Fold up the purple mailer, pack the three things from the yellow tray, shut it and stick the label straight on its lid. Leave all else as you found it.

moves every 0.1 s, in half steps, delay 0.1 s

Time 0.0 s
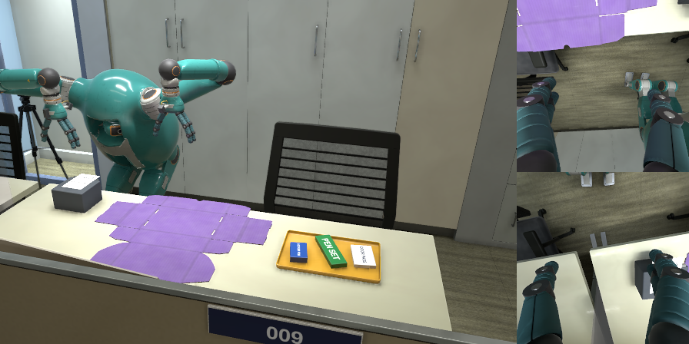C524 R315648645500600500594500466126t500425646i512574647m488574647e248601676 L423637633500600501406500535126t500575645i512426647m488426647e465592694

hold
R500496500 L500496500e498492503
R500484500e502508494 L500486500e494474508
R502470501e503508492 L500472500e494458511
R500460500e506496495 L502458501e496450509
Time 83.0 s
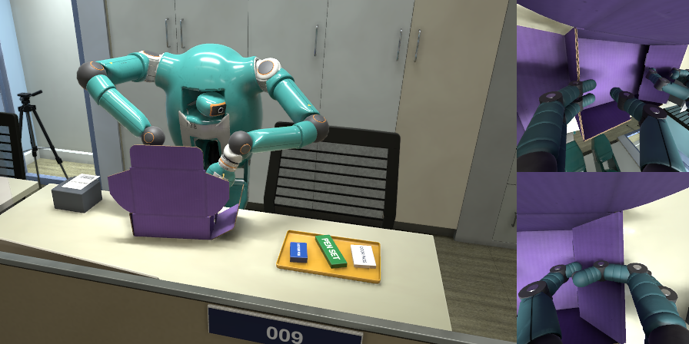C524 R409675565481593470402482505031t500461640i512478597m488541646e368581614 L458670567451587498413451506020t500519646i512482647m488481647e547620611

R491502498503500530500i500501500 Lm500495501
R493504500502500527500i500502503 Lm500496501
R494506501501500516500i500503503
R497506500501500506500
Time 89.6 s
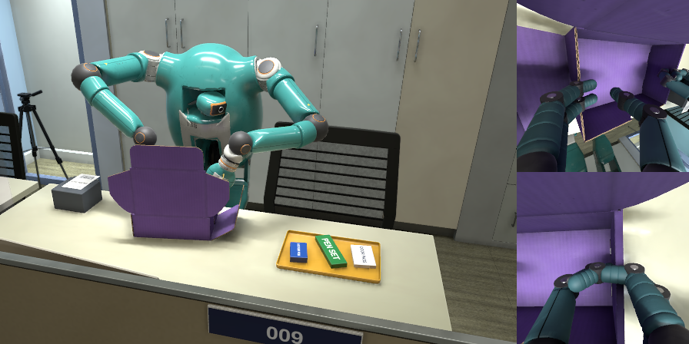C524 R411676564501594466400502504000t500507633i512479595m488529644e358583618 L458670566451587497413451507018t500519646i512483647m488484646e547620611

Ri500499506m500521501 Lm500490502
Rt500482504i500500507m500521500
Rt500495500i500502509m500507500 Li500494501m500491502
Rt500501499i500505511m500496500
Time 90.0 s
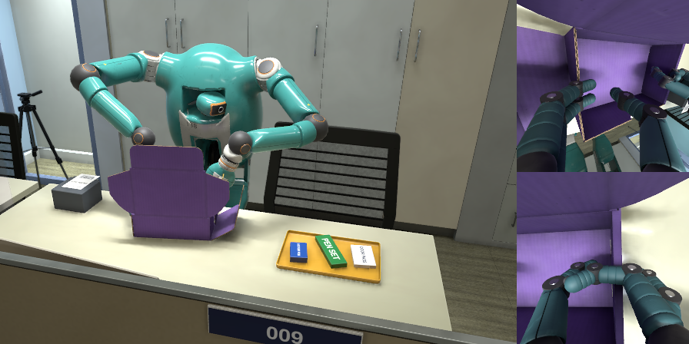C524 R411677564503594466400505505014t500482644i512475595m488550645e356584618 L458670566451587497413451507020t500519646i512482647m488482647e547620611

Rt500505499i500507513m500492501
Rt500504499i500508512m500493500
Ri500508511
Rt500502499i500508510 Lm500493502
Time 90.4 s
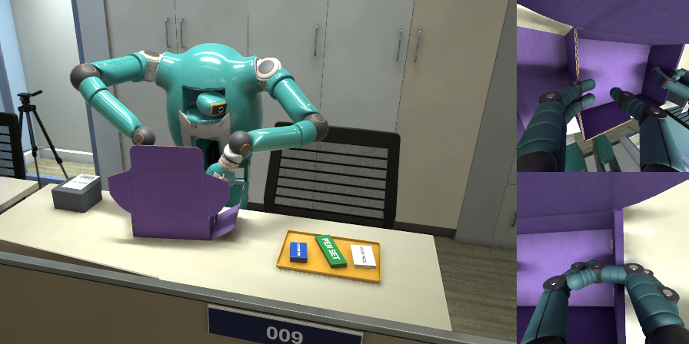C524 R412676564503594466400505504007t500487643i512477598m488542646e356584618 L458670566451587497413451507021t500519646i512481647m488481647e547620611

Rm500499500
Ri500506508 Lm500494502
Ri500504507 L500520503m500495501
Ri500502506 L499506502t500507499i500488500m500487500
Ri500501506 L496476502t500515499i500478499m500478499
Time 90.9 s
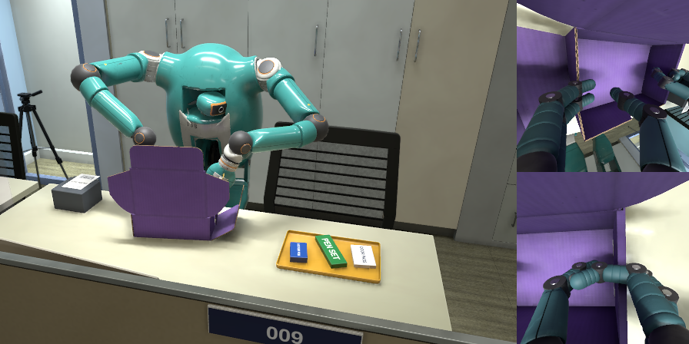C524 R412676564503594466400505504006t500488642i512479598m488541645e357584618 L458670566451587497413451507021t500519646i512482647m488480647e547620611

Ri500499506 L495446494t500514500i500477499m500476499
L501428476499496502500i500491499m500488499
Ri500500507 L523436470497496500500i500501500m500502499
Rt500499500i500502508 L557458480i500506500m500507500
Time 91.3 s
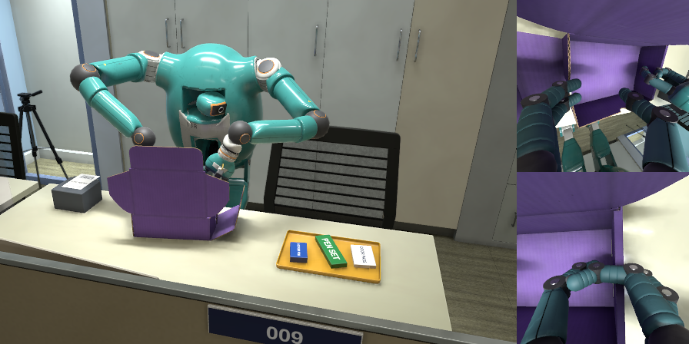C524 R412677564503594466400505505004t500488642i512476596m488541645e356584618 L458659564451587497413451506056t500533646i512461646m488459647e547615609

Ri500504509 L586476489498498499500m500507500
Ri500506509 L596490492498496499500i500503500
Ri500508509 L599498491498496499500
Ri500508508 L599502491498496499500
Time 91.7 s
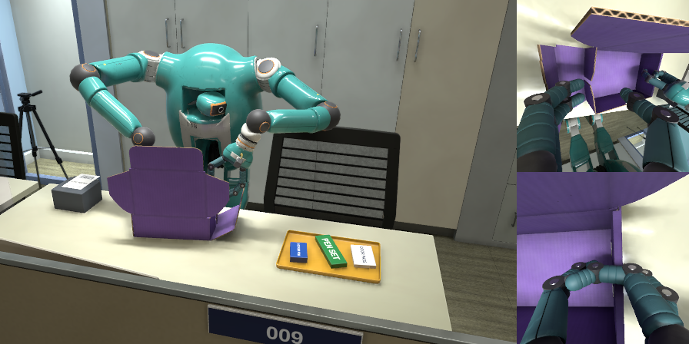C524 R412677564503594466400505505004t500487642i512476597m488541645e356584619 L474652562452587494413452505051t500534646i512466646m488466647e558610614

Ri500508508 L599502491498498499500
Ri500507509 L598504493498498499500
Ri500506510 L583522492498498499500
Ri500504510 L555556493498498499500
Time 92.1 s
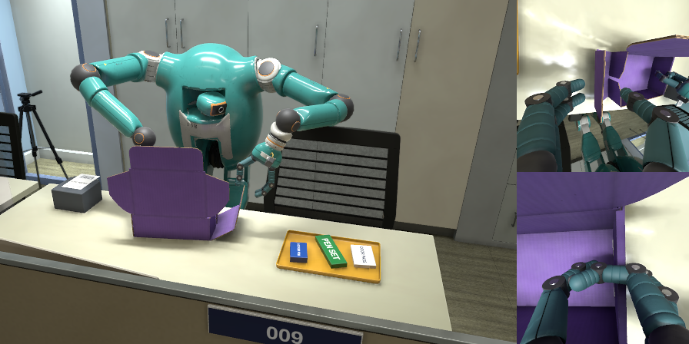C524 R412676564503594466400505504006t500487642i512480596m488541645e357584618 L496652561452587491412452504050t500534646i512467646m488466647e570605625

Ri500501508 L525586494498498499500
Ri500499506 L505600494
Ri500498505 L495586496
Ri500498505 L495546496
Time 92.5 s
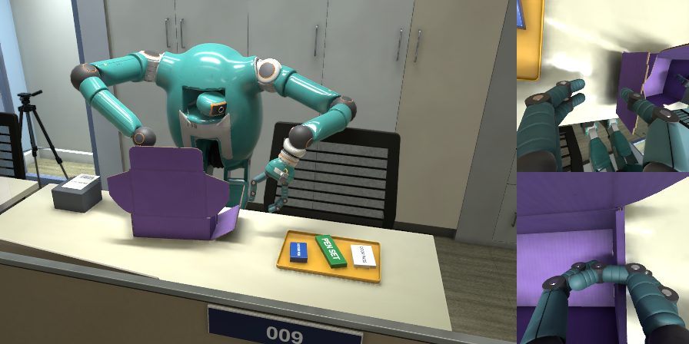C524 R412677564503594466400505505005t500487642i512478596m488541645e357584618 L503669560452587489412453504050t500534646i512467646m488466647e571613629

Ri500499507
Ri500502509
Ri500505510 L500504497
Ri500508510
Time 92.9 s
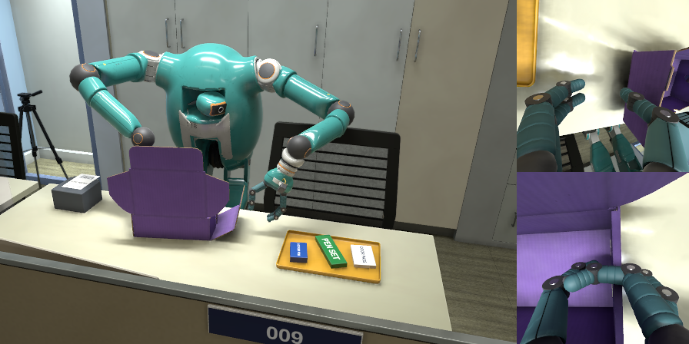C524 R411677564503594466400505505004t500487642i512475596m488541645e356584619 L503672560453587489412453504050t500534646i512467646m488466647e571613629

Ri500508509
Ri500508507 L500504493
Ri500508508 L499504492
Ri500507509 L498504493
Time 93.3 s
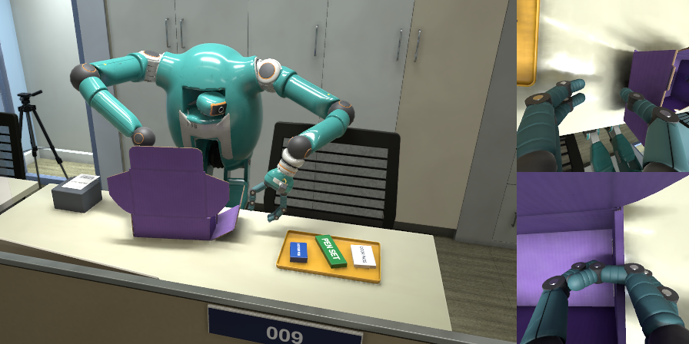C524 R412677564503594466400505504006t500487642i512479596m488541645e357584618 L503672560453587489412453504050t500534646i512467646m488466647e571613629

Ri500506511
Ri500504510
Ri500502508 Li500505500
Ri500500507 Li500506502
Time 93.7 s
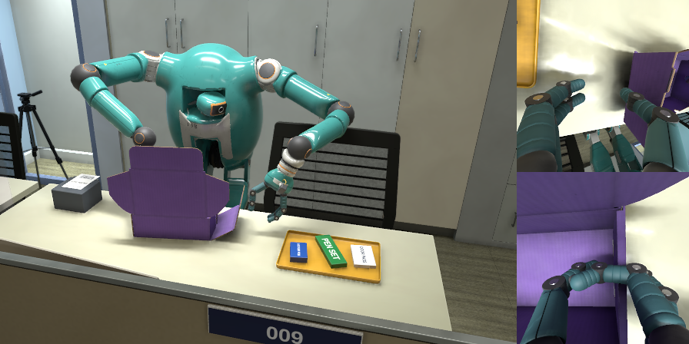C524 R412676564503594466400505504006t500487642i512480596m488541645e357584618 L503672560453587489412453504050t500534646i512467646m488466647e571613629

Ri500498505 Li500515497
Ri500498505 Li500515497
Ri500499506 Li500515496
Ri500501508 Li500514495
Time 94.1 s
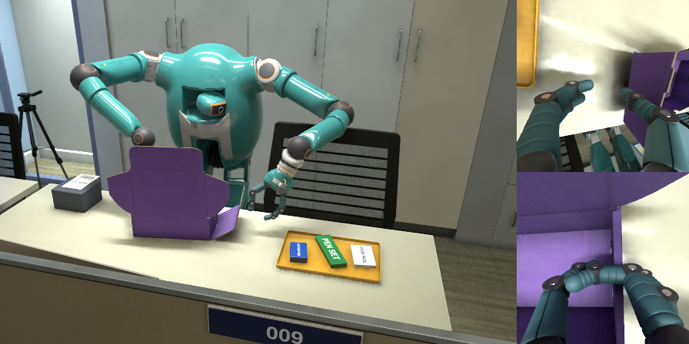C524 R411677564503594466400505505005t500487642i512476595m488541645e356584618 L503672560453587489412453504043t500534646i512481644m488466647e571613629

Ri500504510 Li500514494
Ri500507512 Li500513494
Ri500508512 Li500513493
Ri500508511 Li500512493
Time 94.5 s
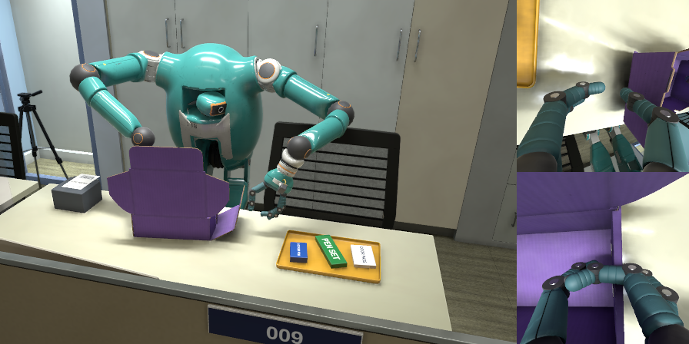C524 R412677564503594466400505505005t500487642i512476597m488541645e356584619 L503672560453587489412453504035t500534646i512497638m488466647e571613629

Ri500508510 Li500512492
Ri500508509 Li500511491
Ri500507508 Li500511491
Ri500505507 Li500510491
